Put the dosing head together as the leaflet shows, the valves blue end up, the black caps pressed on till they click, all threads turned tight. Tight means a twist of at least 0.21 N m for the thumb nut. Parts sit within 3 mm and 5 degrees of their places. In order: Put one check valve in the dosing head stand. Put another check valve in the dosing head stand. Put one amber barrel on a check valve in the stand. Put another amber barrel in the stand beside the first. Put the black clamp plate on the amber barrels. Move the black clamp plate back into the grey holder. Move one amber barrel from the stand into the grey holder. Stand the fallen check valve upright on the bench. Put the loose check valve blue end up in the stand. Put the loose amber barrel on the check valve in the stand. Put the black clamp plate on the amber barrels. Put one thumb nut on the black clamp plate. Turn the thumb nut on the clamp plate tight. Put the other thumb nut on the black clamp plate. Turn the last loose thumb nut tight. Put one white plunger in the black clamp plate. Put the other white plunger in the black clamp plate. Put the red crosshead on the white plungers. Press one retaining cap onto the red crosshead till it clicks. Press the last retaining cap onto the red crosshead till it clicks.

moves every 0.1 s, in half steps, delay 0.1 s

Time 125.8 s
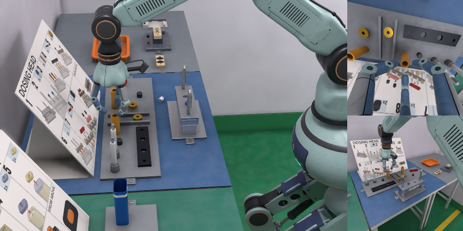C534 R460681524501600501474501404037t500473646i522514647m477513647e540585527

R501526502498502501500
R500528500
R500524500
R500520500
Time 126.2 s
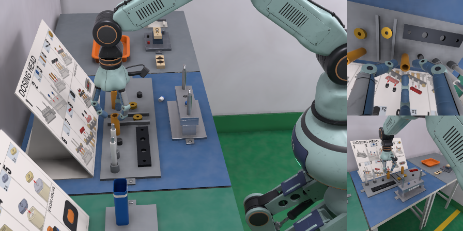C534 R460685524500600500473500404037t500473646i522514647m477513647e539586527

R500516500
hold
hold
Rt500504501i495496500m505497500
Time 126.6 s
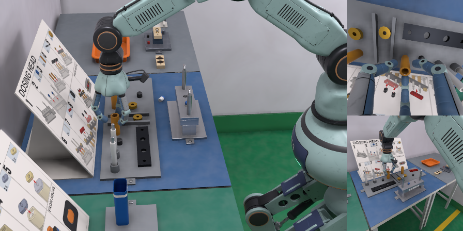C534 R460689524500600500473500404037t500473646i522514647m477513647e538588527

hold
Rt500505500i495497500m505497500
Rt500506500i494497500m505497500
Rt500506500i494497500m505497500
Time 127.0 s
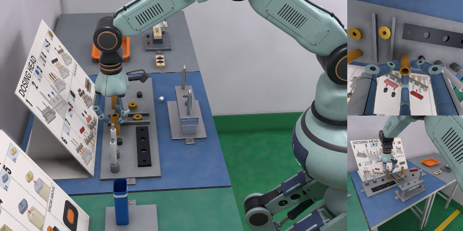C534 R460689524500600500473500404027t500477647i518510647m481511647e538588527

Rt500506500i494497500m505497500
Rt500503498i496497497m504498498
Rt500507496i490494494m509495495
Rt500511494i486491491m514492492
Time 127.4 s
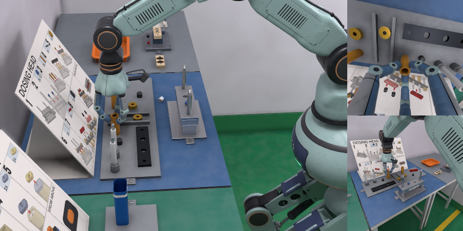C534 R460688524500600500473500404020t500481648i515509648m484509648e538588527

Ri485491492m514492492
Rt500511495
Ri486492492
hold
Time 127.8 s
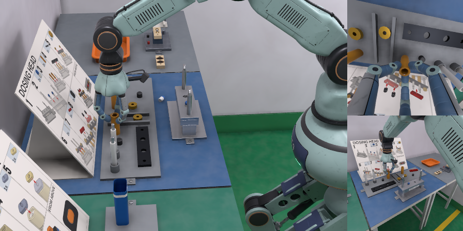C534 R460689524500600500473500404019t500482646i514508647m485509646e538588527

hold
R503482501
R510462503
R531450507501502502500
R555446514500506500500
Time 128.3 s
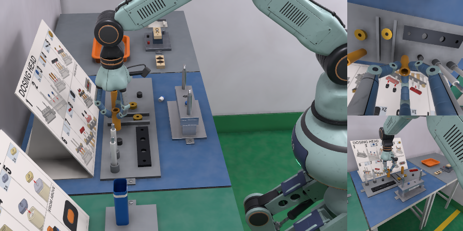C534 R462683525500600500473500404019t500482646i514508647m485509646e540585527

R577446520500506500500
R589448522500506500500
R595452522499506498500
R598456523501506497500
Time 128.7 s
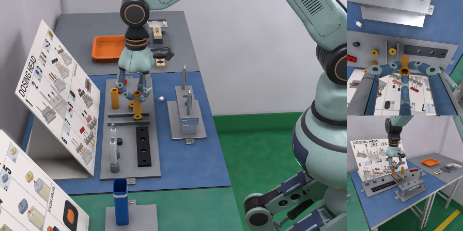C534 R479672529499600500468499405019t500482646i514508647m485509646e555570529

R601462526501506497500
R599468525499506498500
R593480523499504498500
R582494521501504497500
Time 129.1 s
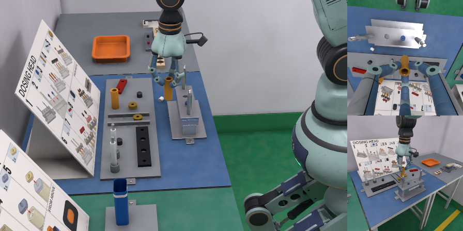C534 R500664534498600500464499407019t500482646i514508647m485509646e574558530

R556508516501504497500
R532520509
R514522503
R504518500
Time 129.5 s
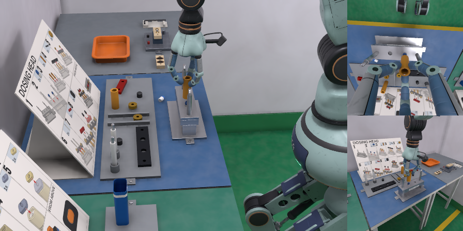C534 R511666537499600500462500408019t500482646i514508647m485509646e584554531

R500510500
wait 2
R500500500
hold
R500502500
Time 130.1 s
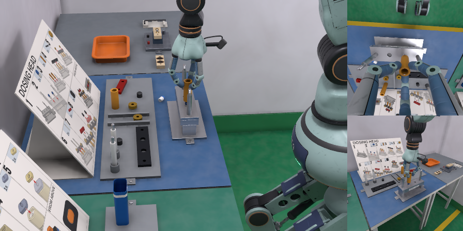C534 R512668537500600500462500407019t500482646i514508647m485509646e583555531

R500504500
R500506500
hold
R500506500
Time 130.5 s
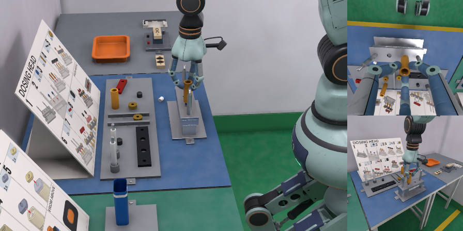C534 R512669537500600500462500407019t500482646i514508647m485509646e582555531

R500508500
R498512501
R500514500
R500514500500502500500
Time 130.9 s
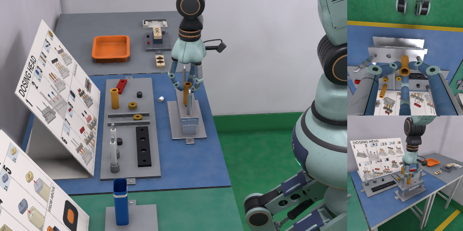C534 R511671537500600500462500407019t500482646i514508647m485509646e581555531

R500514500
hold
hold
Ri487491492
hold
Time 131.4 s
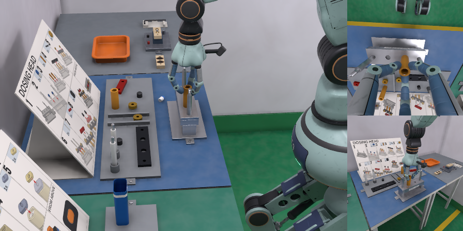C534 R511673537499600500461500408018t500482646i514508647m485508646e579556531

Rt500508497i490493495m511494495
Rt500503499i496498499m504498499
Rt500499500i501501500m499501500
Rt500497500i502502500m497501500
Rt500495499i504502499m496502499
Rt500493499i507504499m494503499
Rt500496500i506503500
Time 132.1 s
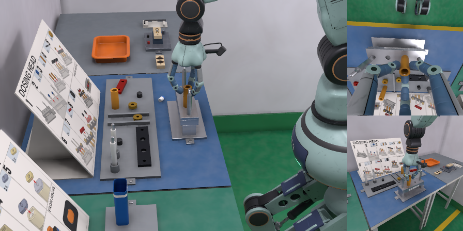C534 R512673537499600500461500408025t500479646i517510647m482510647e579556531

Rm497502500
hold
hold
R500478500
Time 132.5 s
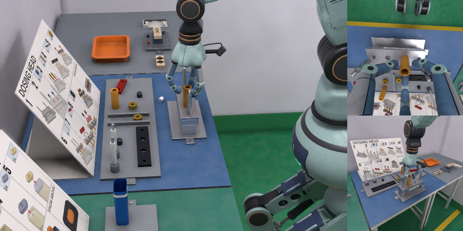C534 R512673537499600500461500408035t500475646i522513647m478513646e579556531

R494458502t500499500
R468458513
R438470523
R415488530
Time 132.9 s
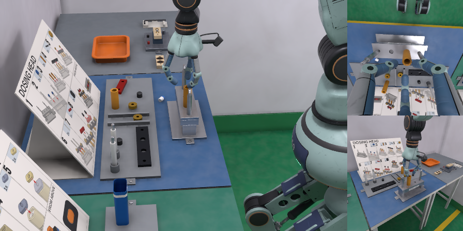C534 R507666539499600500461500408036t500474646i522513647m478513646e581555531

R408502535502500499500
R405510536
R407514536
R405520536501502502500
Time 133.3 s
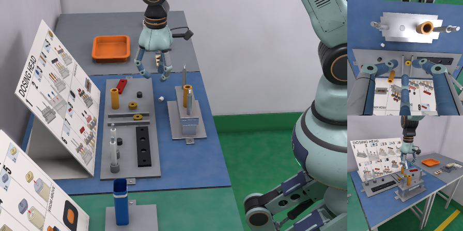C534 R487666547501600501461501408036t500474646i522513647m478513646e566563534

R407524536
R408532535
R414536533
R431538526501500502500
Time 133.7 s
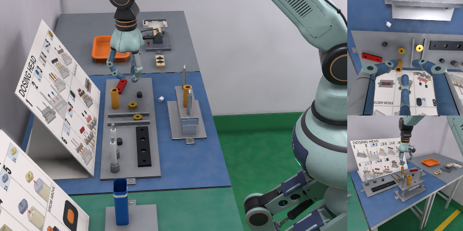C534 R467672554501600501460501408036t500474646i522513647m478513646e548577538

R447538519
R468534513
R485528506
R494516502
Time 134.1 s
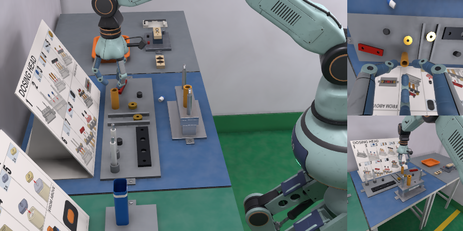C534 R457680558501600501460501408036t500474646i522513647m478513646e538589541

hold
hold
hold
R500512500500502500500
R500526500
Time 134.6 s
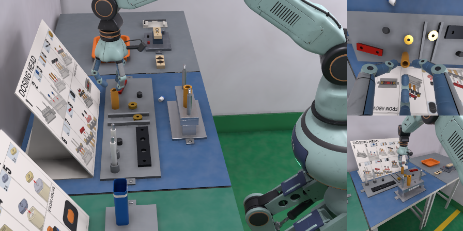C534 R456681558500600501460501408036t500474646i522513647m478513646e537590542

R500530500
R500526500
R500520500
R500514500
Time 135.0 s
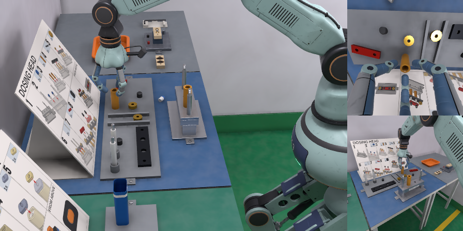C534 R456687558500600501459501409036t500474646i522513647m478513646e536592542

R500508500
hold
hold
Rt500505500i496497500m503498501
hold
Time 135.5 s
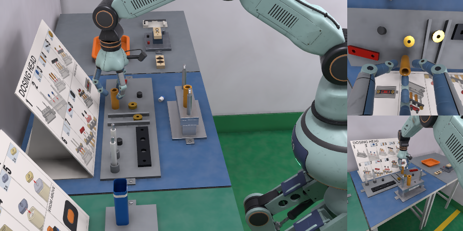C534 R456689558500600501460501409036t500474646i522513647m478513646e535593542

Rt500505500i495497500m504498500
Rt500505500i495498500m505497500
Rt500505500i495498500m505497500
Rt500505500i495497500m505498500
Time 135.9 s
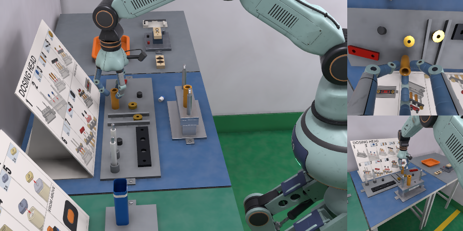C534 R456689558500600501459501409025t500480646i517510647m482510647e535593542

Rt500501500i498499499m502499499
Rt500504497i493496496m507496496
Rt500509495i488493493m512493493
Rt500511495i486492492m514492492
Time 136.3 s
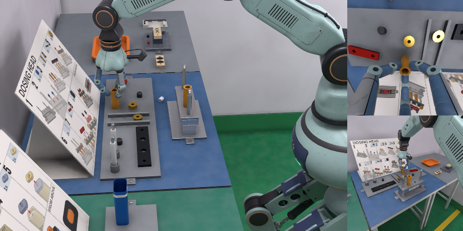C534 R456689558500600501459501409021t500482647i516509647m484509647e535593542

hold
Rm513493493
hold
hold
R502480499
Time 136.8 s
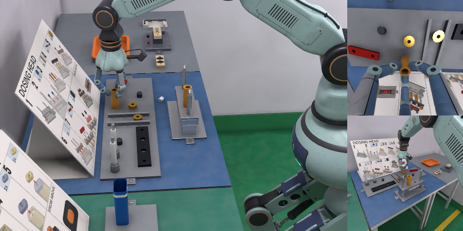C534 R456689558500600501459501409019t500483646i515509646m485509646e535593542

R510460498
R535450495500502500500
R561448490
R580446489499502498500
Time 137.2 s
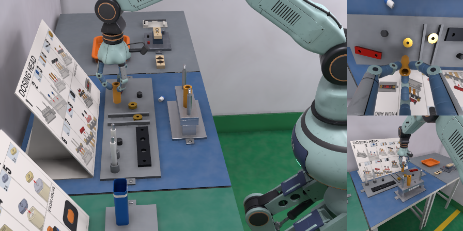C534 R460682558500600501459501409019t500483646i515509646m485509646e539587541

R592450487501502497500
R598454486501502497500
R602456485499502498500
R604462484499504498500
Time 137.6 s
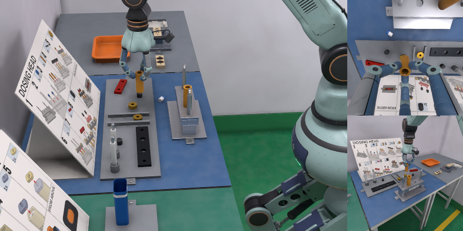C534 R479670555500600502458501409019t500483646i515509646m485509646e556570538

R606468485
R598480486501502497500
R585492487
R561508490
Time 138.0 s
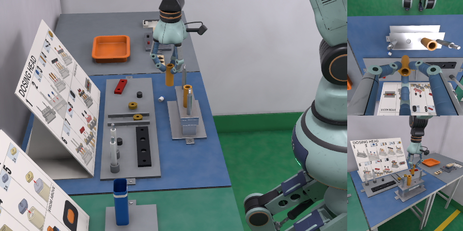C534 R501664552500600502456501410019t500483646i515509646m485509646e575558534

R537520496499502498500
R516522498
R504518498
R502512499
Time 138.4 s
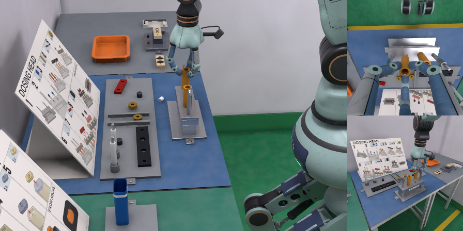C534 R511667551500600502455501411019t500483646i515509646m485509646e581555533

R500504500
hold
hold
R498502501499500498500
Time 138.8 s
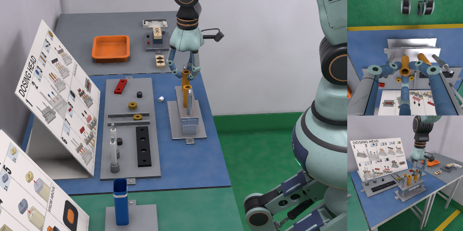C534 R511668550501600502455502411019t500483646i515509646m485509646e580556533

R498504501
hold
R500504500
R500506500
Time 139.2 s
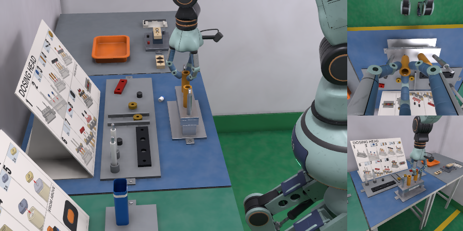C534 R510669551501600501455502411019t500483646i515509646m485509646e579556533

R500508500
R500512500
R500514500
R500514500
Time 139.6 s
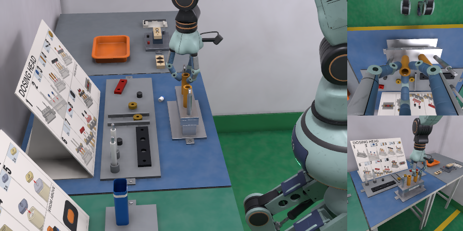C534 R510671551501600501455502411019t500483646i515509646m485509646e578556534

R500514500
hold
hold
hold
Rt500508497i490494495m509494496
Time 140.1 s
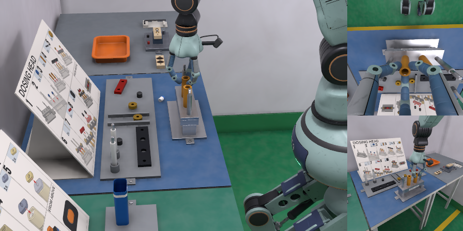C534 R510673551501600501455502411019t500483646i515509646m484509646e577557534

Rt500503499i497498499m503498499
Rt500499500i501501500m499501500
Rt500497500i503502500m498502500
Rt500495500i504502500m496502500
Rt500493500i506503500m494503500
Rt500495500m496502500
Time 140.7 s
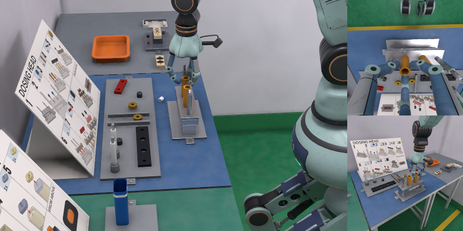C534 R510673551501600501455502411027t500478646i518511647m481511647e577557534

Rt500498500i503502500
R500498500
R500486500
R500468500
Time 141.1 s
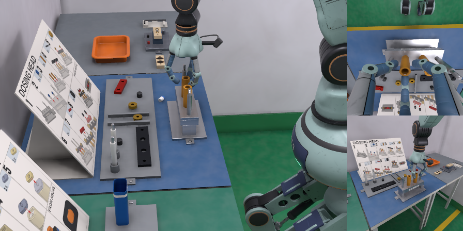C534 R510673551502600501455502411035t500475646i522513647m478512647e577557534

R500452500
R502444499
R500450500
R500462500
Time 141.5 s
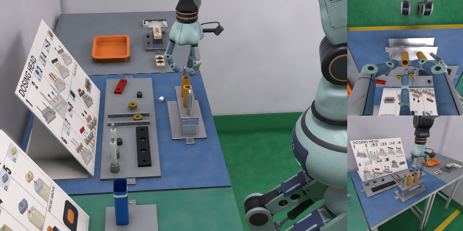C534 R511662551501600501455502411035t500475646i522513647m478512647e582555533

R500480500
hold
R500500500
hold
Rt500499500
Rt500492503i507504503m493505503
Rt500477505i523513505m477514505
